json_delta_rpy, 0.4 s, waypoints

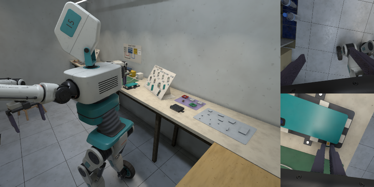R 347 -708 830, 1 -1 -100, 15 99 -1, 12. L 287 327 914, 0 0 -100, 0 -100 0, 128. Base. Camera -616 572 1446, 45 -79 -42, -86 -51 2

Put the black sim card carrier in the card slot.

{"right": {"position": {"x": -0.7, "y": 3.4, "z": -0.9}, "rotation": {"roll": 0.5, "pitch": 0.1, "yaw": -1.5}, "grip": 0.04}, "left": {"position": {"x": -0.1, "y": -0.2, "z": 0.2}}, "base": {"forward": -0.1, "left": 0.1, "turn_left": 0.0}}
